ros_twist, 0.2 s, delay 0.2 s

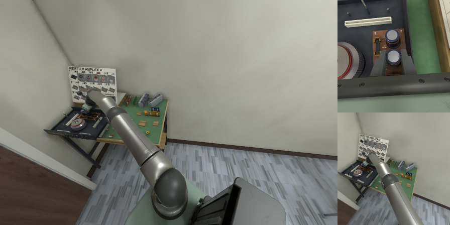R 893 -43 69, 56 32 -76, 49 -87 0, 26. Camera -18 85 688, 43 -57 -70, -80 -60 0

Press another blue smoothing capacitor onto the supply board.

twist: {linear: {x: 0.002, y: 0.006, z: -0.030}, angular: {x: 0.00, y: 0.00, z: 0.00}}
gripper: {position: 0.016}
